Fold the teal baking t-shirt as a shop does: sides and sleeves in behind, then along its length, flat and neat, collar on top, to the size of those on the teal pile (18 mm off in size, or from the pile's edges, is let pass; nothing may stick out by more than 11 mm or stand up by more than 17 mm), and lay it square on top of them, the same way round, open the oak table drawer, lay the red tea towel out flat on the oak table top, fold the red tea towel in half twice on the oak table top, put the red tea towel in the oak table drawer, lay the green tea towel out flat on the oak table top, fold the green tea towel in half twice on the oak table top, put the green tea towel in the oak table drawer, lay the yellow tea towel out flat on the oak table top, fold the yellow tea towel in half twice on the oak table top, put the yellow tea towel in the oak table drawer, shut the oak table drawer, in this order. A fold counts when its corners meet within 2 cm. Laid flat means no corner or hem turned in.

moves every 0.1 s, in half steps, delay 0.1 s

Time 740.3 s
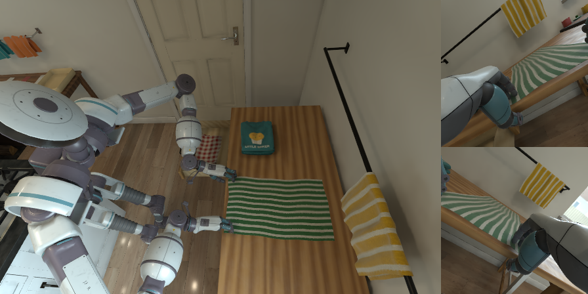C554 R470775322543590496590457492045t521526654i530591655m506591654e401695221 L474777390541591497409541508048t521476653i530408655m506407655e422692500

R496504500500500496500t501508499i500496500m500498500 L494506501499500494500t501493499i500506499m500503499
R493504500499500494500t501513497i500492498m500496499 L493506500499500494500t501487498i500510498m500505499
R493504500499500494500t501512498i500491499m500495499 L493504500499500494500t501487498i500510498m500506499
R493504500500500493500t501513497i500489498m500494499 L493504503500500493500t501487498i500511498m500506499
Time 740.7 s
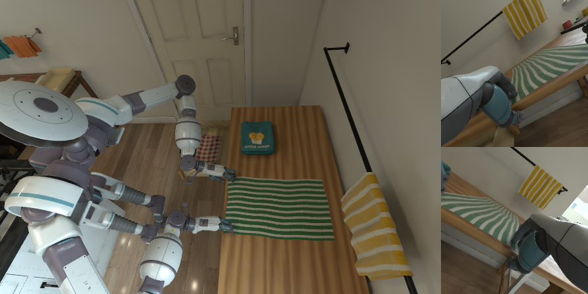C554 R470775322546589496588454492035t522533652i530588654m506590654e400696221 L474777390544589496411545508039t522470652i530411654m506409654e422694500

R493504500498500492500t500507499i500493499 L492506502500500493500t501489498i500511498m500506499
R494504501498500492500t500506499i500492499m500496500 L493506500500500493500t500495499i500507499
R494504501498500492500t499500500i500496499 L494506501501500491500t499501501i500504500m500502501e500508496
R494506501499500490500t499496501i500499500 L494508501499500490500t499505501i500501500
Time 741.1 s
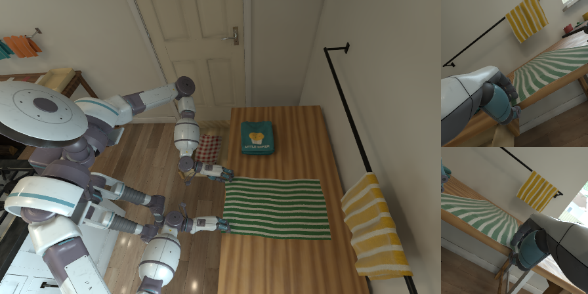C554 R468775322552585495585448493017t523544650i530581654m506583653e399699222 L472777390551586495414551508021t523459651i530418653m506417653e421696500

R494506501499500490500 L494506501499500490500t499504501i500502500
R494504501499500490500i500499500e501510506 L492508502499500490500t500501500i500503500m500501500
R494504501499500487500t500499501 L492506502500500488500t500499500
R494504501499500487500t500501500m500499500 L493506503499500487500
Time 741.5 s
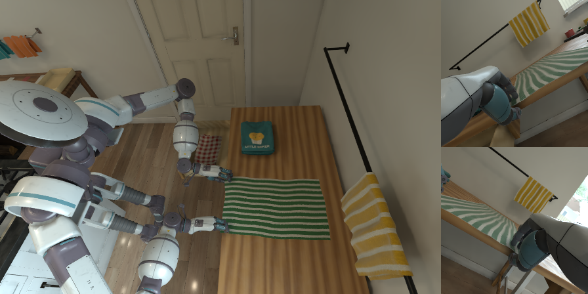C554 R467775322558582495581442493021t522540651i530581654m506583654e399701222 L471778390557582495418557507025t522463652i530418654m506416654e420699499

R493504500499500487500t500497502i500501501m500499501 L493506503500500486500t500498500i500504499m500502500
R494504498498500484500t500498501i500498501m500497501 L493506500498500484500t500498500i499505499
R493504500499500483500t500499501m500496501 L491506499499500483500t499502501i500499500e502520489
R494504501499500483500i500496500m500495500e502518511 L490506501497500482500t499500502m500504501e501520487
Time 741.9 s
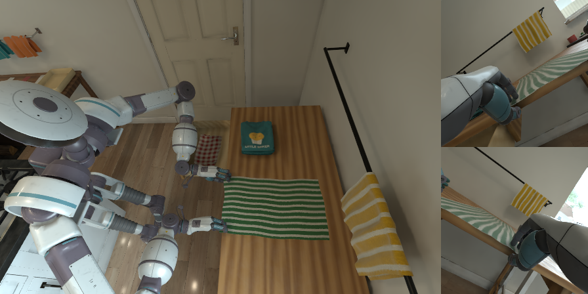C554 R466776322566575494575434494022t521538653i530581654m506581654e398705223 L470778391565576494425565507022t522461652i530420654m506419654e419703499

R494504501497500482500t500503499i500498499m500499499 L492506502499500480500t499499501
R493504500499500480500t501510498i500494498m500497498 L494504501498500477500t500497500m500505500
R492506502499500480500t500501500i500498500m500497500 L491506499497500479500t500496499i500503500m500502499
Rt500501500i500499500m500498500 L493504500499500487500t501491498i499507499m500504498
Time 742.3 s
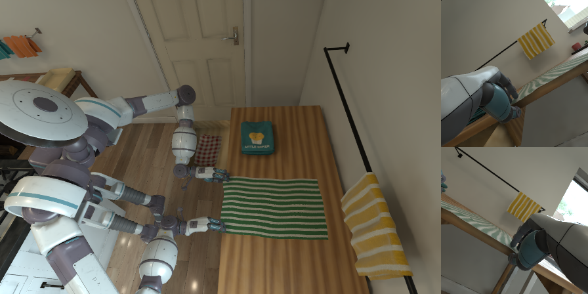C554 R465776323575565493565424495015t522542652i530577654m506578654e398709225 L469778391576565493435576506021t521461653i530418654m506421655e418707496

Rt500505498i500495498m500497499 Lt500499500i500501500m500503499
Rt500498501i500499500m500498500 L502502501t500502501i500502501m500503500
Rt500501500i500499500m500499500 Lt500502500i500499500m501500500
R498502499500500500500t500505499i500495499m500497499 Lt501493498i500506499m500503499
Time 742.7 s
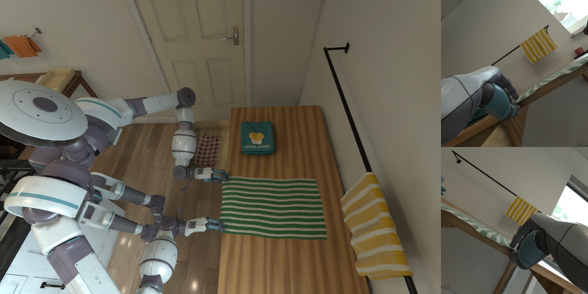C554 R465776323579561493561421495011t522544652i530575654m506576654e397711226 L468778391579561493440580506015t521458653i530421655m506423654e418710495

Rt501515495i500490497m500494498 Lt501484495i500510497m500506498
Rt501512496i500491497 Lt501484495i500511497
Rt501506498i500493498 L500502500500500500500t501490497
Rt500501500i500495499m500497499 L500504500t500495499i499507498
